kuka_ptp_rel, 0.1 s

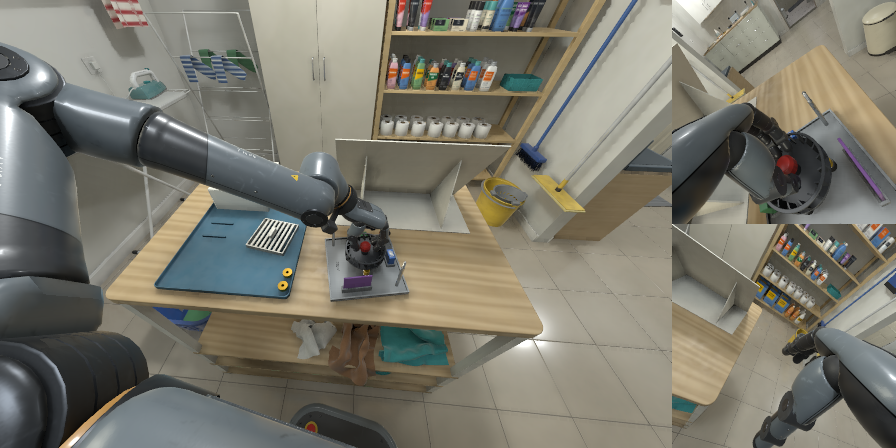R joints 6 81 52 104 -94 111 -172, 380 -419 372, 1 0 -100, 100 0 1, 96, tips 17 -13 122, 29 106 123, 6 107 125, -18 107 121. L joints 109 69 -112 130 90 -24 14, 483 35 89, 0 0 -100, -41 91 0, 30, tips 16 -22 124, 25 -68 124, 6 -69 125, -13 -42 59. Torso joints 595. Base. Head 15 45. Camera 128 20 512, 68 18 -71, 25 -97 0

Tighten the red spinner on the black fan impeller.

R: PTP_REL {A1 0.11, A2 0.20, A3 0.02, A4 -0.25, A5 0.10, A6 0.08, A7 -0.06}
L: PTP_REL {A1 -3.43, A2 0.85, A3 2.91, A4 1.43, A5 -8.38, A6 -4.11, A7 10.98}
L: GRIP(31.1)
L: SET_thumb({thumb_x -1.0, thumb_y 0.3, thumb_z 0.0})
L: SET_ring({ring_x 0.1, ring_y -1.1, ring_z 1.2})
SET_torso({t1 -1.6})
